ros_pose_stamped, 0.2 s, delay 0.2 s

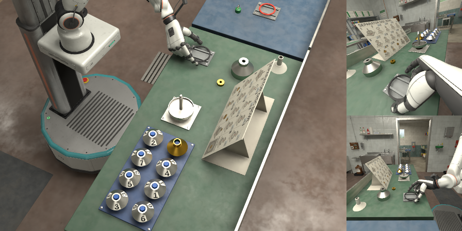R 576 289 29, 65 29 -71, 41 -91 1, 80, tips 22 -3 177, 22 136 178, 9 62 105, -14 57 94, -30 55 85. Base. Camera 1323 -981 1671, -32 45 -83, 83 55 -2
pose: {position: {x: 0.5759, y: 0.2890, z: 0.0287}, orientation: {x: -0.902, y: -0.196, z: -0.376, w: 0.077}}
gripper: {position: 0.0804}
thumb: {thumb_x: 0.0216, thumb_y: -0.0028, thumb_z: 0.1766}
index: {index_x: 0.0217, index_y: 0.1357, index_z: 0.1776}
middle: {middle_x: 0.0087, middle_y: 0.0620, middle_z: 0.1054}
ring: {ring_x: -0.0143, ring_y: 0.0567, ring_z: 0.0936}
little: {little_x: -0.0301, little_y: 0.0553, little_z: 0.0851}
base: {forward: 0.0000, left: 0.0000, turn_left: 0.000}

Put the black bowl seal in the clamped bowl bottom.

pose: {position: {x: 0.5809, y: 0.2910, z: 0.0235}, orientation: {x: -0.902, y: -0.196, z: -0.377, w: 0.078}}
gripper: {position: 0.0805}
thumb: {thumb_x: 0.0216, thumb_y: -0.0026, thumb_z: 0.1766}
index: {index_x: 0.0217, index_y: 0.1359, index_z: 0.1777}
middle: {middle_x: 0.0086, middle_y: 0.0619, middle_z: 0.1053}
ring: {ring_x: -0.0145, ring_y: 0.0568, ring_z: 0.0936}
little: {little_x: -0.0296, little_y: 0.0553, little_z: 0.0849}
base: {forward: 0.0000, left: -0.0003, turn_left: 0.000}
